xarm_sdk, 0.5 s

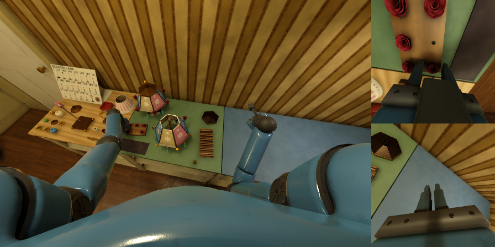R 489 -431 275, 60 -32 -74, 29 -77 57, 13. L 598 420 34, 1 0 -100, -97 26 0, 46. Base. Camera 100 -4 884, 54 -3 -84, -6 -100 0
right.set_servo_cartesian([489.1, -431.4, 275.1, 142.4, -21.9, 36.2])
right.set_gripper_position(116)
left.set_servo_cartesian([598.1, 419.6, 33.6, -179.8, 0.2, -104.9])
left.set_gripper_position(417)
base.move(0.0, 0.0, 0.0)

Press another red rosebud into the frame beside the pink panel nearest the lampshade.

right.set_servo_cartesian([488.9, -431.5, 275.1, 142.4, -21.9, 36.2])
left.set_servo_cartesian([598.6, 419.7, 33.5, -179.7, 0.2, -104.9])
left.set_gripper_position(200)
base.move(0.0, 0.1, 0.0)
